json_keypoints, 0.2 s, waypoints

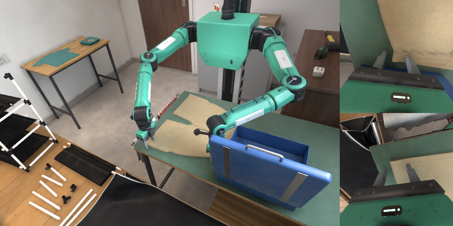R 788 -143 768, 0 1 -100, -100 -1 0, 56. L 706 206 765, 0 1 -100, -100 2 0, 56. Base. Camera 1311 428 1610, -60 -46 -65, -52 84 -11
{"right": {"points": [787.2, -144.3, 888.0, 825.8, -143.2, 768.2, 749.8, -143.7, 767.8]}, "left": {"points": [706.3, 205.2, 885.2, 667.9, 207.0, 765.4, 744.0, 205.5, 765.1]}, "base": [0.0, 0.0, 0.000]}

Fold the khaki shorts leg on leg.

{"right": {"points": [787.6, -143.7, 884.5, 826.1, -142.6, 764.7, 750.1, -143.1, 764.3]}, "left": {"points": [705.9, 204.8, 881.5, 667.6, 206.6, 761.6, 743.6, 205.1, 761.4]}}
